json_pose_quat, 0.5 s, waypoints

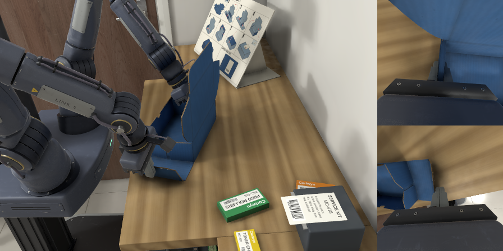R 370 -210 906, 7 26 -96, -26 -93 -27, 0. L 490 112 872, 51 -14 -85, -26 -96 0, 10. Base. Camera 562 -882 1507, -10 82 -56, 99 6 -8
{"right": {"position": [0.370, -0.210, 0.906], "rotation": [0.134, -0.982, 0.132, -0.017], "gripper": 0.000}, "left": {"position": [0.490, 0.112, 0.872], "rotation": [0.036, 0.953, -0.128, 0.271], "gripper": 0.010}, "base": [0.000, 0.000, 0.000]}

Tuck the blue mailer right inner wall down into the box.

{"right": {"position": [0.387, -0.167, 0.940], "rotation": [0.107, -0.982, 0.138, -0.067], "gripper": 0.005}, "left": {"position": [0.493, 0.111, 0.867], "rotation": [0.038, 0.951, -0.126, 0.281], "gripper": 0.008}}
